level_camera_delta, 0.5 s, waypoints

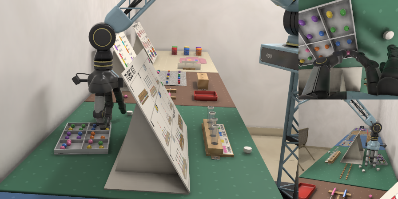R -140 374 1054, 1 100 0, 20 0 98, 8, tips 0 -17 176, 30 115 164, 0 15 178, -30 116 164. Base. Camera 402, 0 27 96, 100 -1 0

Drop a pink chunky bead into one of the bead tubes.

R523320491500482500492t500501500i500500500m500496499r500500500 B500500500
